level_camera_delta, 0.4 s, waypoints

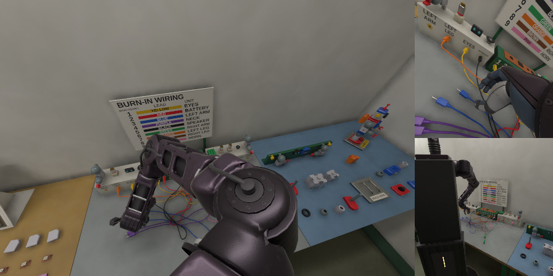R -276 719 250, -10 99 -1, -4 0 100, 23, tips 12 21 104, 20 57 105, 5 57 105, -9 34 56, -18 33 50. Base. Head -60 46. Camera 795, 0 72 69, 100 0 0

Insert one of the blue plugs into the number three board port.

R482564511500506500502t500500500i500502500m500501500r500500500l500500500 B500500500 E501500
